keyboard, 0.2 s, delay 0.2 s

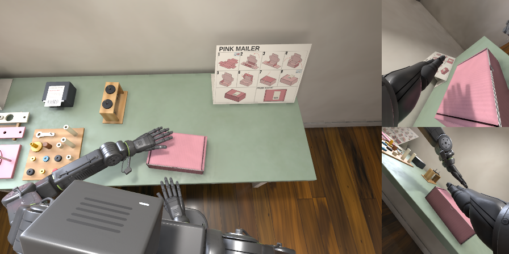R -83 958 92, -16 87 46, -30 -48 82, 25, tips 46 87 63, 23 120 81, 4 129 86, -15 121 82, -34 103 72. L -138 914 301, 43 87 24, -79 49 -38, 25, tips 48 -86 63, 22 -119 83, 3 -128 86, -15 -122 82, -33 -103 72. Base. Camera 1042, 0 92 39, 100 0 0

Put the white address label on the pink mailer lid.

L> z56 thumb -37 39 8 index 0 4 2 middle 0 10 3 ring 2 10 5 little 5 8 6
